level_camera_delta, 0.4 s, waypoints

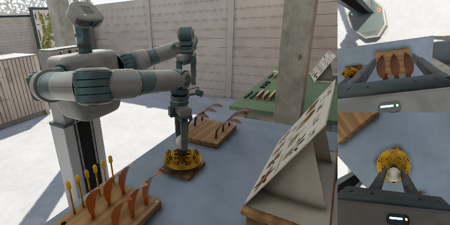R 27 464 901, 0 100 0, 29 0 -96, 50. L 79 331 1295, 0 100 0, 54 0 84, 128. Base. Camera 578, -2 34 94, 100 5 0

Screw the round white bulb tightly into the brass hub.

R500500500500500500488 L500500500500500500500 B500500500
